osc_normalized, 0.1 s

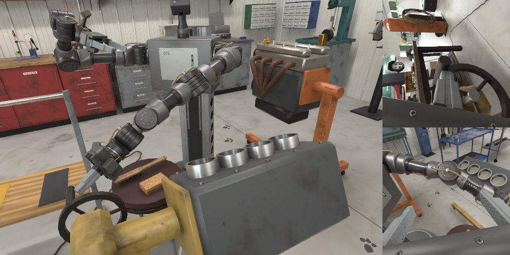R 475 -100 1206, -15 91 -38, 97 21 10, 110. L 885 10 888, 90 -24 -36, -29 27 -92, 0. Camera 1243 498 1319, -83 -33 -44, -35 94 -4

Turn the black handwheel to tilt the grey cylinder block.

[0.000, 0.000, 0.000, 0.000, 0.000, 0.000, -1.00, -0.036, 0.032, -0.010, 0.004, -0.011, 0.015, 1.00]
